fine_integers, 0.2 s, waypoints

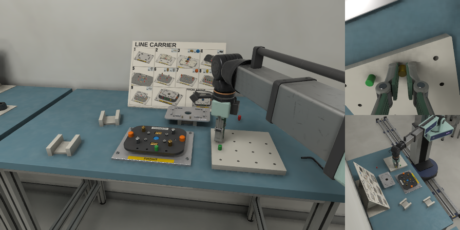R 316 -645 887, 0 0 -100, -29 -96 0, 11. Base. Camera 385 -22 1279, 12 -88 -46, -99 -14 0
31623,-64514,88692,-31064,4659,42,1062,0,0,0

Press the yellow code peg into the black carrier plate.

31621,-64514,89095,-31064,4654,43,0,-21,0,0
